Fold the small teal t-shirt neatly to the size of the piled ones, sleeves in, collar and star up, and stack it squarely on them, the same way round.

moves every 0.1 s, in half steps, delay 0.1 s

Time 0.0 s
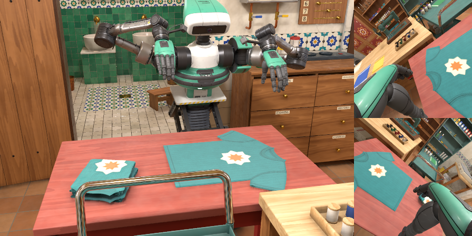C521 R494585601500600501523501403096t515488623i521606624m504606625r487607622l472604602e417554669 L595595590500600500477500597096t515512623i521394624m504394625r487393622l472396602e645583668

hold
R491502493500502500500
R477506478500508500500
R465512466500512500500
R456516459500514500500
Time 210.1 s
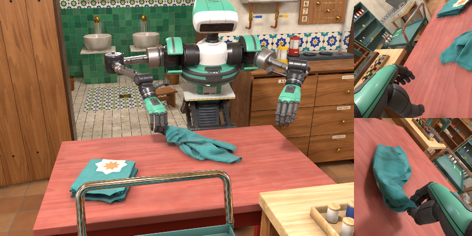C521 R482644589500600500555500416000t517543622i522559626m504556625r488551622l472553609e422589679 L603622562497600495545506589065t515493624i521413626m504413625r487413622l473411609e645599660

R480520497t500517492i498486494m500494497r499502500l500502500 L479506491502496500500i500501500
R490506498t499503499i499494498m500499499r499506500l500506500 L481508491500496498500i500499500l500501500e493496491
R494498499t498488501i499505499m500508500r500512500l500512500 L479508491500496498500i500502500
R496498499t498491502i500500499m501503500r500506500l500506500 L479508491500494500500t500499500m500501500r500501500
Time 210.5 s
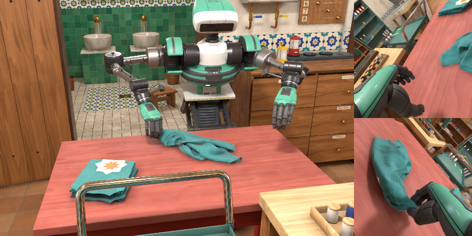C521 R479648588500600500555500416001t517542623i521559626m504557625r487555622l472557609e422590680 L599624561498600496543505590064t515493624i521413626m504414625r487414622l473412609e643599658

R496496499t498485502i500506500m501508501r500508500l500507500 L479504491502494500500t500495500
R496500499t499494501i500503500m500503500r500503500 L481508493t500499500i500499500
R494500499t500492500i500508500m500507500r500508500l501509500 L479508491500496500500i500501500
R494496499500498500500t500499500i500502500m500501500r500502500l500503500 L479508491500496500500t500501500m500501500l500501500
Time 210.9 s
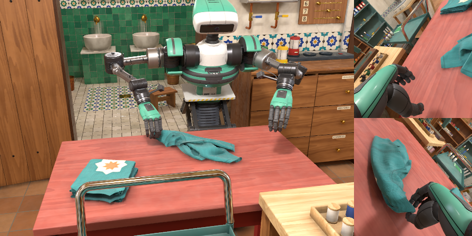C521 R478647588500600500554500416021t515529625i521564625m504565625r487564622l472566609e422590680 L594626559498600497540504592061t515490624i521414626m504415626r487414622l473412609e639599656

R492476497t500495500i500506500m500506500r500507500l500506500 L481508491502496498500
R491456495500498500500t500498500i500502500m500502500r500503500l500502500 L481508491502496498500i500499500r500501500
R489442490500496500500t500493500i500507500m500507500r500508500l500508500 L481508491500496500500i500501500
R492440487500496500500t500498500i500502500m500502500r500502500l500502500 L481508491500496500500t500499500i500501500
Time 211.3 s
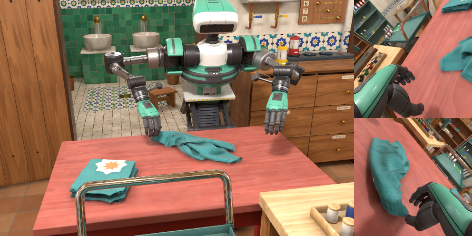C521 R476643587500600500555500417029t515525624i521569625m504569625r487570622l472572609e422589680 L591627557499600498537502593061t515491624i521415626m504415626r487414622l473413609e636599654

R497448479500496500500t500493500i500506500m500506500r500506500l500506500e505492481 L481508491500496500500
R502462476500494500500t500498500i500502500m500502500r500501500l500501500e511494471 L481506491500496500500
R507474467500492500500t500493500i500507500m500507500r500506500l500507500e513496466 L483506491500496498500m500501500
R512484461500490500500t500498500i500502500m500502500r500502500l500502500 L483506493502496498500
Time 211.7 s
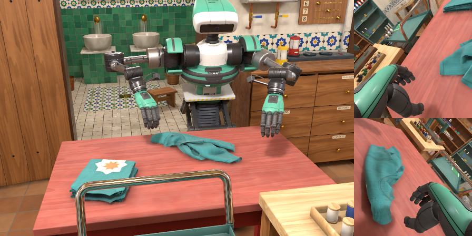C521 R475632583500600500558500419040t515519624i521575625m504575625r487575622l472577609e423588677 L587629555499600498534502594060t515490624i521416626m504415626r487415622l473413609e633599652

R518486450500490500500t500493500i500506500m500506500r500507500l500506500 L483504493502496500500
R523490443500490500500t500498500i500502500m500501500r500502500l500501500 L485508494502496500500t500499500r500501500l500501500
R528490436500490500500t500495500i500505500m500504500r500504500l500504500 L485506492i500501500
R531492432500490502500m500503500 L487506492500496500500
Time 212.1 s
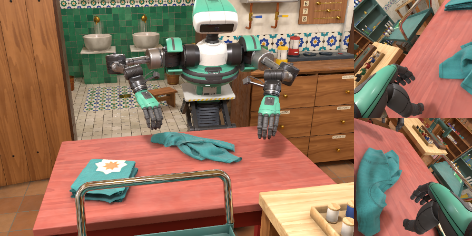C521 R479630573500600500564500423051t515514625i521580625m504580625r487581622l472582610e428588667 L583630554499600499532501595059t515490624i521416626m504416626r487415622l473414609e629598651

R533494430498490502500 L487504494
R535496431498492500500r500502500l501501500 L488504496500496498500m500501500
R534496435498494500500e556494442 L488504496
R531498444498494500500 L488504496500498500500
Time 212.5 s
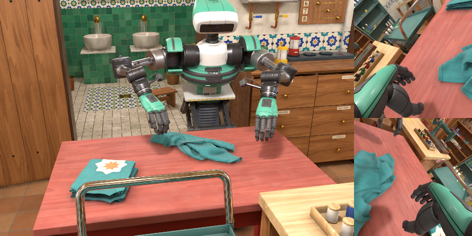C521 R486629557500600501570500428057t514511625i521583625m504583625r487583622l472585610e441589649 L580632552500600500529500596058t515489624i521417626m504417626r487416622l473414609e626598649

R519498467
R508498489 L498498500
hold
R500498502
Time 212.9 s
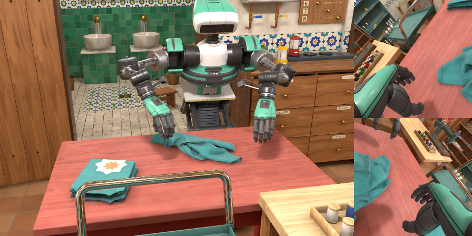C521 R489629551500600500571500430057t514511625i521583625m504583625r487584622l473585610e445588645 L579632551500600500529500596058t515489624i521417626m504417626r487416622l473414609e625598649

L496500499t500499500r500501500l500501500
L484506498500496500500i500501500m500501500
L468510497500492500500t500498500i500502500m500502500r500502500l500502500
L454518495500490500500t500495500i500502500
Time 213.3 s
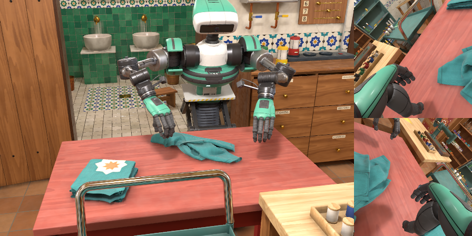C521 R489629551500600500571500430057t514511625i521583625m504583625r487584622l473585610e445588645 L578633551500600500528500596057t515489624i521417626m504417626r487416622l473415609e624598649

L450522494500490500500t500498500m500502500r500502500l500502500
L448530496500490500500t500497500i500502500l500501500
L450536496500490500500t499500500m500502500r500502500l500501500
L456542497500492500500t500496500i500502500
